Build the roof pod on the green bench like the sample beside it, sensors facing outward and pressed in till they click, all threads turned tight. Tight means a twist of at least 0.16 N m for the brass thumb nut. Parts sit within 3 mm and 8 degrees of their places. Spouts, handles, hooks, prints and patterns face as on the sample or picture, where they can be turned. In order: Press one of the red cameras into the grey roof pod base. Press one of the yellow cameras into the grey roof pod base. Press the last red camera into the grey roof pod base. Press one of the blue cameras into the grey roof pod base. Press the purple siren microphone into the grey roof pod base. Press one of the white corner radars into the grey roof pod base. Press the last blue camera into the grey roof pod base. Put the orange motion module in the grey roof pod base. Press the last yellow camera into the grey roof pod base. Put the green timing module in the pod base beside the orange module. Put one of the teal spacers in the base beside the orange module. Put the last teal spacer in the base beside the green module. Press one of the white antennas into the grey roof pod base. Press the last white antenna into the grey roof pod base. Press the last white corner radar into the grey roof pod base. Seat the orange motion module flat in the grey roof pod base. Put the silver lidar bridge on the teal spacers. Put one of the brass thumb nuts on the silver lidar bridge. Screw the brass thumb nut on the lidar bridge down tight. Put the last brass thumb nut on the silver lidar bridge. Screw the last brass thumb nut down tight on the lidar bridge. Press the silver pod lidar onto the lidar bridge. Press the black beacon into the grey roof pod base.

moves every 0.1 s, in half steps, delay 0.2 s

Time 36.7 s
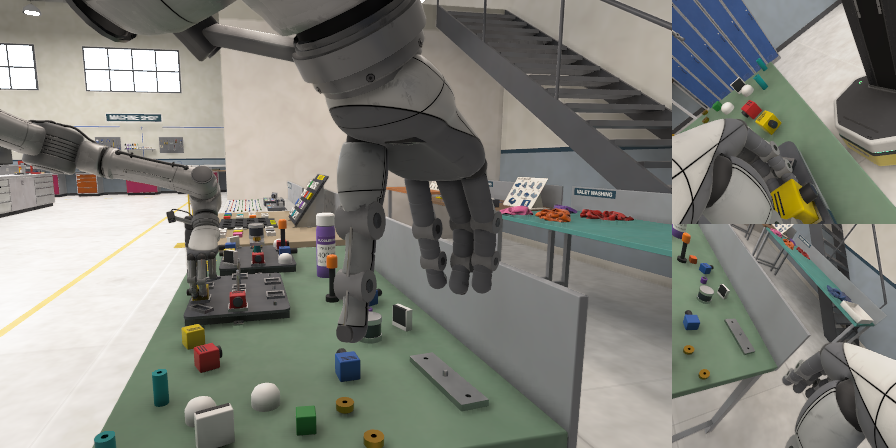C508 R511524320500600500569500573104t509490633i525612635m507613635r489613631e448458229 L421575492500600500478500598028t515474633i526430635m507430634r489453560e342494496

L497494500t505458483
L497492500t505458483
Lt505458483
Lt505458483
L499494499t505459483
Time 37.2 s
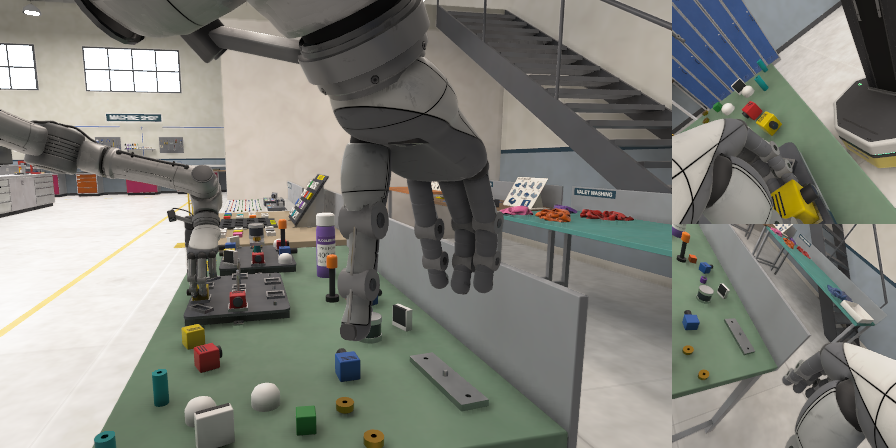C508 R512524321500600500569500573104t509490633i525612635m506613635r489613631e447458228 L421575492500600499478500598028t515474633i526430636m507429635r489453560e341493496

Lt503468489i497517494m499515494
L499496499t501489497i499506498m500505498
L499498499t500501500i500499500m501500500
Lm500499500
hold
Lt500500499i500499500m499499500
L499496499t500502500i500497500m500498500
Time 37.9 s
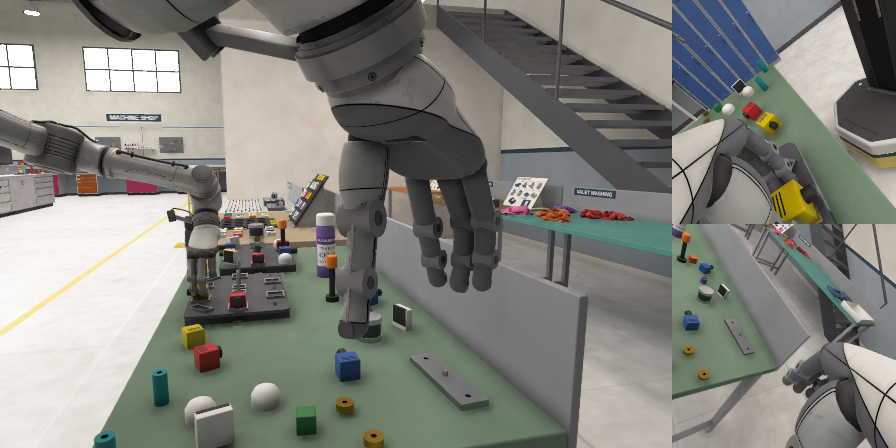C508 R512523321500600500569500573104t509490633i525612635m506613635r489613631e447457228 L421574492500600499478501598033t514476634i526428636m507427635r489453560e341493496

L499486499t499505500i500492500m500493500r500501503
L499472499500498500500i500492500m500492500r500503507
L497450500501492501500t500502501i499495500m500495500r500503507
L500432500500486500500r500502506e484458512
L501436501500476500500r500501504
L501450501500468500500t500499500r500500503
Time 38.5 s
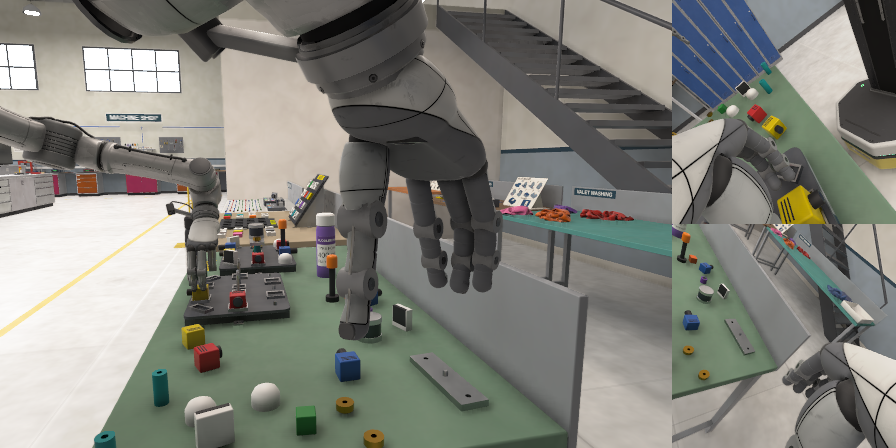C508 R512524321500600500569500573104t509490633i525612635m506613635r489613631e447457228 L421569492499600500476500597046t513481634i526419636m507419635r489456567e339490497

L500458500500464500500
L500458503499464499500
L500458503499464499500
L501458501500462500500
L501458501500462500500
